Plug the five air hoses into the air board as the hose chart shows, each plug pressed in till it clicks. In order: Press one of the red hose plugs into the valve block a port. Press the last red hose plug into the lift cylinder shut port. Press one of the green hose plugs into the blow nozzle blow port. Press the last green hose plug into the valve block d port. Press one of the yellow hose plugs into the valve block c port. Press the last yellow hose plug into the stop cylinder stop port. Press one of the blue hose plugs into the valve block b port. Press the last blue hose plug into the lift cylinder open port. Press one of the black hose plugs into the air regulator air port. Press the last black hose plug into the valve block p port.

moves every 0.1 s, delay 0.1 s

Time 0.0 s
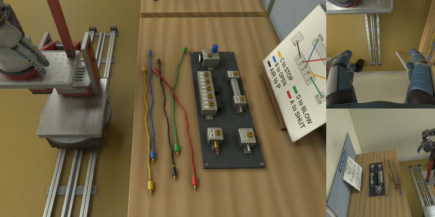C551 R393635397500600500600500502126t518426647i518574647m482574647r482426647e345535469

hold
B500500501
B501500504
B502500509
B503500514
B504500519
B505500523
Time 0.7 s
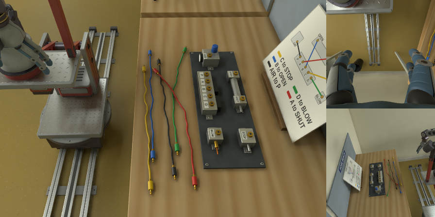C551 R396635397500600500600500504126t518426647i518574647m482574647r482426647e347535469

B506500527
B508499531
B509499536
B511499540
B513498544
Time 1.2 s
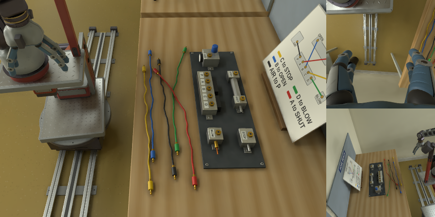C551 R409635399500600500599500515126t518426647i518574647m482574647r482426647e353535465

B515498548
B517497552
B520495556
B522494559
B524492562
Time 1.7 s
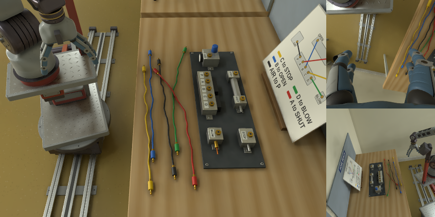C551 R431635403500600500594500533126t518426647i518574647m482574647r482426647e363535457

B526490565
B529487568
B531484571
B533482574
B534479576
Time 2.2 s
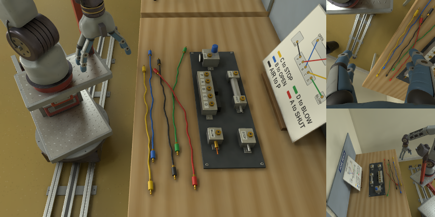C551 R456635410499600500583500556126t518426647i518574647m482574647r482426647e377535445

B534474578
B535471580
B536468582
B535463583
B534459584
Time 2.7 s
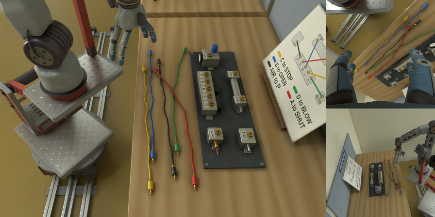C551 R478635421499600500563501578126t518426647i518574647m482574647r482426647e392535431

B532456585
B530453586
B528451587
B524449587
B520447587
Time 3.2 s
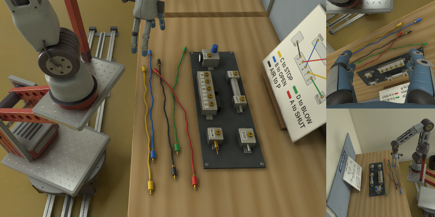C551 R488635434499600500535500594126t518426647i518574647m482574647r482426647e403535416

B517446587
B514445587
B510445586
B506446584
B502448583
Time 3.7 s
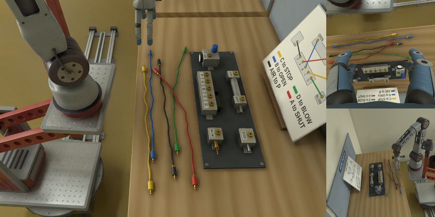C551 R484635447500600500502500600126t518426647i518574647m482574647r482426647e410535402

B499451582
B496453581
B493456579
B491458577
B490462574
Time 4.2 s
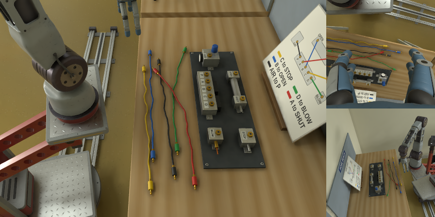C551 R467635458500600499472500596126t518426647i518574647m482574647r482426647e410535393

B488466571
B487469569
B488472566
B487476563
B487479560
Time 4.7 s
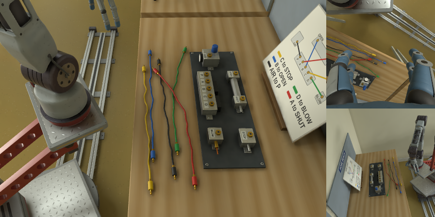C551 R444635466500600499447500585126t518426647i518574647m482574647r482426647e407535388

B488481557
B488484553
B489487549
B491489545
B492491541
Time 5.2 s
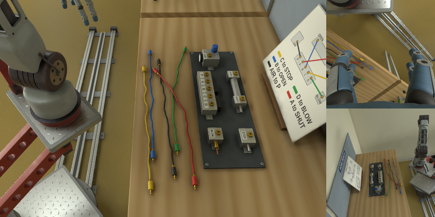C551 R421635471500600499430500572126t518426647i518574647m482574647r482426647e401535387

B492493537
B493494533
B495494528
B496496524
B496498520
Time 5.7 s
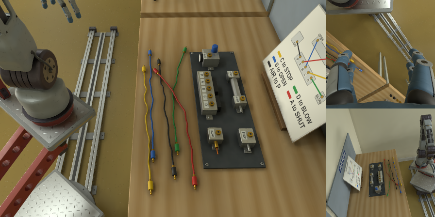C551 R405635473500600500421500562126t518426647i518574647m482574647r482426647e396535387

B497498515
B498498510
B499499506
hold
hold
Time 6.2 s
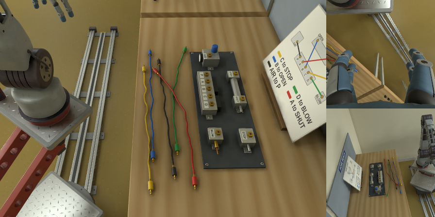C551 R398635474500600500418500558126t518426647i518574647m482574647r482426647e394535387

R513506498500499500500t500501500i500499500m500499500r500501500
R527513496499497500500t500504500i500496500m500496500r500504500
R537518495499496500500t500508500i500492500m500492500r500508500
R542520494499494500500t500510500i500490500m500490500r500510500
R546522493499492500500t500510500i500490500m500490500r500510500
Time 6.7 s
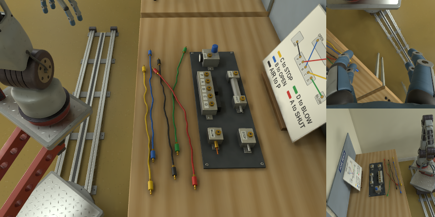C551 R408640473499600499416500554123t518430647i518569647m482569647r482431647e392535390

R548523493499491500500t500508500i500490500m500490500r500510500
R549523493499491500500t500506500i500489500m500489500r500511500
R549523492500490500500t500505500i500489500m500489500r500511500
R549523492500489500500t500506500i500489500m500489500r500511500
R549523493500489500500t500507500i500490500m500490500r500510500
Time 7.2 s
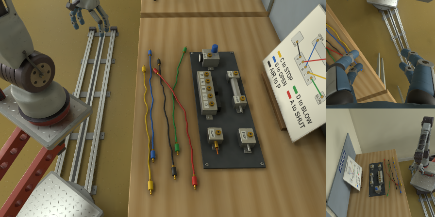C551 R433652469498600497408499540094t518443647i518553647m482553647r482447647e396534404

R550523494500488499500t500508500i500490500m500490500r500510500
R550523493501487499500t500508500i500496500m500496500r500504500
R549523493501486499500t500508500i500495500m500495500r500505500
R549523493501485498500t500508500i500494500m500494500r500506500
R548524493502484497500t500508500i500491500m500491500r500509500
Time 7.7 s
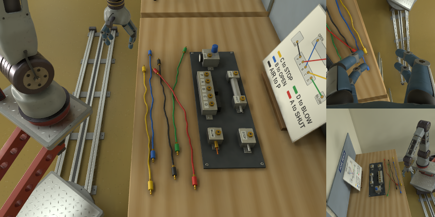C551 R460665465497600498402497518072t518455647i518542647m482542647r482458647e412537418

R548525494502483497500t500509500i500489500m500489500r500511500
R546527494501483497500t500510500i500495500m500495500r500505500
R544528495501483497500t500511500i500494500m500494500r500506500
R539528496501484498500t500506500i500494500m500494500r500506500
R533528496500486498500t500506500
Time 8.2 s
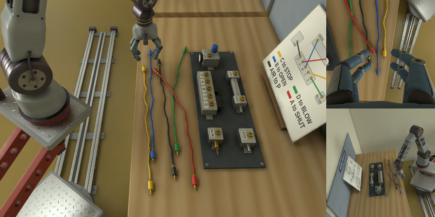C551 R485679461501600501401501487047t518469647i518532647m482532647r482468647e433545426

R523527497499491500500t500506500i500494500m500494500r500506500
R514524499499495501500t500506498i500493498m500493498r500507498
R506515500499498501500t500515495i500479493m500479493r500521493
R501505500t500502499i500497499m500497499r500503499
R500500500t500497501i500503501m500503501r500497501
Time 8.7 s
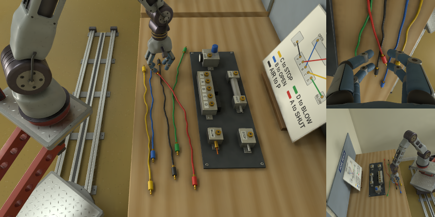C551 R496691460499600500404499472024t518480645i518520645m482520645r482480645e447553431

hold
Rm500505502
Rt500499501i500502501r500498501
hold
hold
R487502511501499498500t500502500i500499500m500498500r500501500
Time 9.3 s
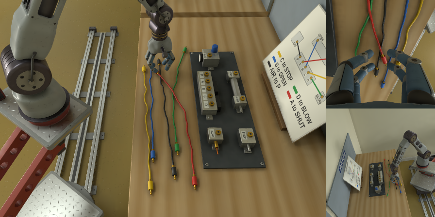C551 R496692460500600500404500472030t518477647i518523646m482523647r482477647e447553432

R473504521501498497500t500503499i500497499m500496499r500503499
R464508528501498497500t500510496i500486495m500486495r500514495
R463513529501498497500t500502500i500498500m500499500r500502500
R469518524501498497500t500506499i500492498m500491498r500508498
R478521516501498498500t500496502i500505502m500506502r500495502
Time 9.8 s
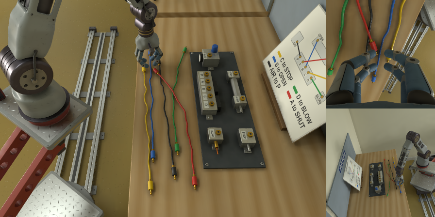C551 R482695471505600501405505469015t518484645i518515644m482514644r482485644e441552438

R489518508
R497513503t500496501i500505502m500506502r500495502
R500510500
R500508500
R501508500i500502501
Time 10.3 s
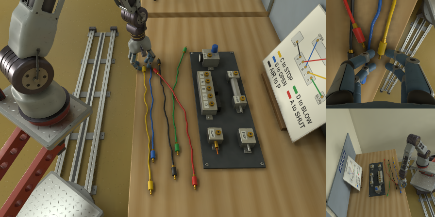C551 R477703475506600502406507467022t518480646i518518646m482518646r482480646e442556445

Ri500503502m500503502
Ri500504502m500504502
Ri500504503m500504503
Ri500505503m500505503
R503503501
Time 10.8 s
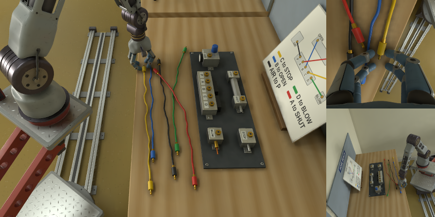C551 R476703475505600502406506467022t518480646i518518645m482518645r482480647e442556445

R505500501t500499500i500507503m500507503r500498500
R510500503i500507503m500506503
R515501503t500499500m500505502
R515501502i500502501m500502501
R512502498i500499500m500499500
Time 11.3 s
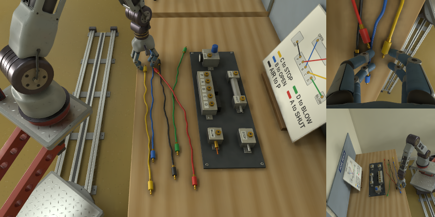C551 R481702476506600502406506467031t518479646i518527648m482526649r482478647e443556445

R512502490i500497499m500498499
R515502482i500497499m500497499
R519502475t500499501i500497499m500497499
R521502471t500498501i500497499
R521503471i500497499m500498499
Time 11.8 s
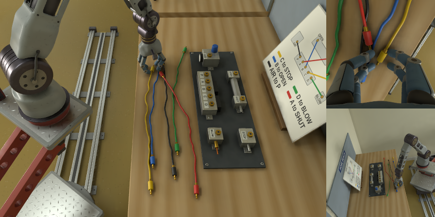C551 R489702468506600502406507467027t518480646i518524647m482523647r482478647e447557441

R518505474t501499501i500497499m500497499r500502500
R512507482t501501500i500494499m500494498r500505499
R507508490t501506499i500488496m500487496r500512496
Rt501514495i500475490m500475490r500525490
Rt501521490i500466481m500466481r500534481
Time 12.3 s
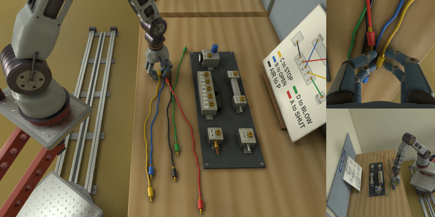C551 R496703460507600503406508467013t517486644i518515645m482514644r482485645e451557435

Rt501519492i500473486m500474486r500527486
R498506496m500480489r500524487
Rt501527484i500464474m500468477r500535475
Rt501530481i500460468m500464472r500539470
Rt500531480i500459467m500463471
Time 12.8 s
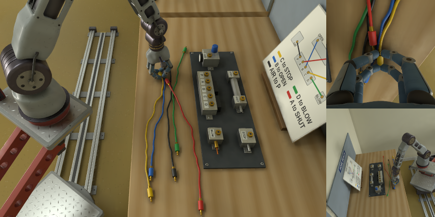C551 R496703460508600503406508467001t519491642i518508643m482505641r482493642e452558435

hold
Rm500463470r500539469
hold
Rt500528482m500463470r500539470
R499503499t500520489i500468479m500472482r500530481
R500500500t500503500i500490496m500494498r500508498
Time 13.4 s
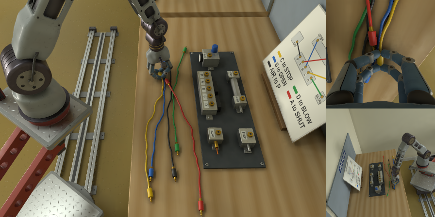C551 R496703460507600503406508467000t519492642i518508643m482504641r482493642e452558435

R500500500t499490504i500509502m500512504r500490504
R500499499t499490505i500510503m500514505r500488505
R499497498t499486504i500515503m500520505r500483504
R497494497t499485503i500513502m500515503r500482503
R498488498t500487501i500507500m500507500r500492500
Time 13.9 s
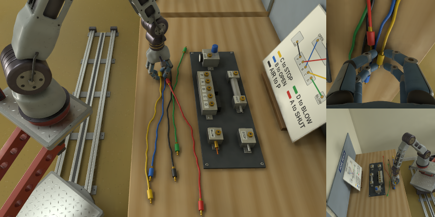C551 R496702459506600502406507468018t518483646i518517646m482517646r482483647e451557434

R499483499t500497500i500502500m500501500r500498500
R499484500t500503499r500503500
R499489500i500499500m500499500r500502500
R500495500t500503499
hold
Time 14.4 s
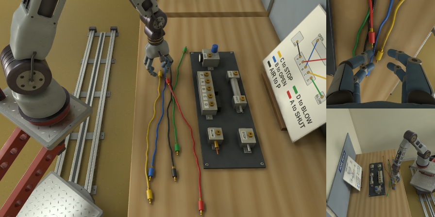C551 R495695459506600502406507467032t518476647i518524647m482523647r482476647e446553432

hold
hold
hold
R507498490498502500500
R514496481496505501500
R519495475495506502500
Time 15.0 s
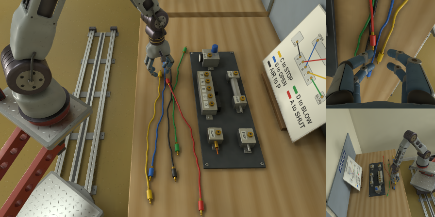C551 R497694456506600500405506469030t518477646i518523647m482523647r482477647e447553431

R520496473494506503500
R519496475494506502500
R514497481495504501500
R508498489497502500500
R503499497499501500500
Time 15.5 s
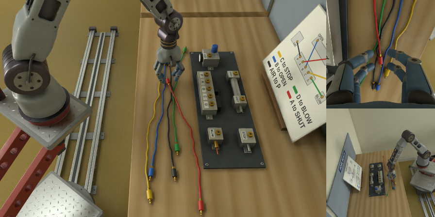C551 R506692444502600491402500478030t518477646i518523647m482523647r482477647e451554426

R500500500
hold
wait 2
R505500487501499500500i500499500m500498500r500502500
R510500471502499500500t500504499i500493498m500493498r500507498
R515502455503499501500t500501500i500498500m500498500r500502500
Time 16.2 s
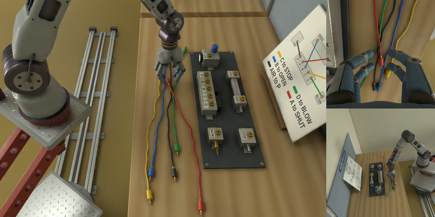C551 R507692441502600491402500478030t518477646i518523647m482523647r482477647e452554425

R515504451501500500500t500504500i500496500m500496500r500504500
R510503467t501500500i500499500m500499500r500501500
R503501489t500505499i500493498m500493498r500508498
Rt500501500i500499500m500499500r500501500
Ri500499500m500499500r500502500
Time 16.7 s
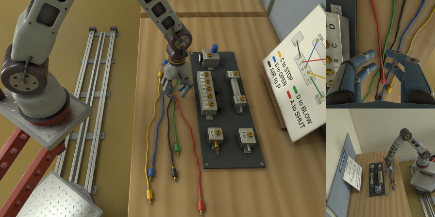C551 R512693424502600493402500478022t519480646i518518646m482517646r482482646e456555415

Rt500505499i500492498m500492498r500508498
Rt500499500i500501500m500501500r500499500
R501500499500501500500t500500501i500502501m500503501r500497501
R503501491500507500500t500498501
R505504481501514500500
